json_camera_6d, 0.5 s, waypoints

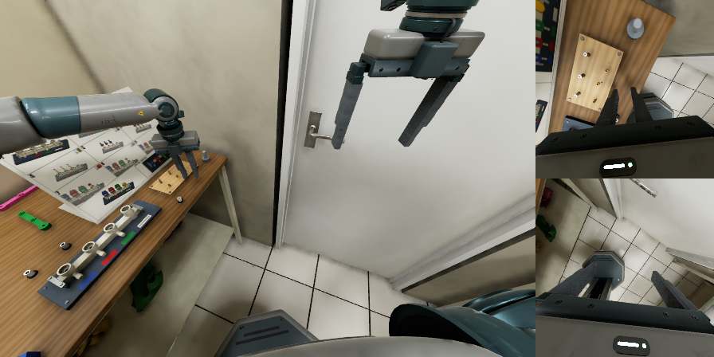R 204 -76 349, 0 69 72, 100 -4 4, 128. L -288 -17 666, 0 70 72, 98 -13 12, 29. Base. Camera 513, 0 -70 -72
{"right": {"position": [0.204, -0.076, 0.349], "rotation": [-0.056, -0.719, 0.693, 0.998, -0.042, 0.037], "gripper": 0.128}, "left": {"position": [-0.288, -0.017, 0.666], "rotation": [-0.178, -0.707, 0.685, 0.984, -0.127, 0.124], "gripper": 0.029}, "base": [0.000, 0.000, 0.000]}

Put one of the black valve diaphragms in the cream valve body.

{"right": {"position": [0.204, -0.076, 0.349], "rotation": [-0.056, -0.719, 0.693, 0.998, -0.041, 0.038], "gripper": 0.128}, "left": {"position": [-0.304, 0.021, 0.597], "rotation": [-0.178, -0.707, 0.684, 0.984, -0.127, 0.124], "gripper": 0.029}, "base": [0.000, 0.000, 0.000]}
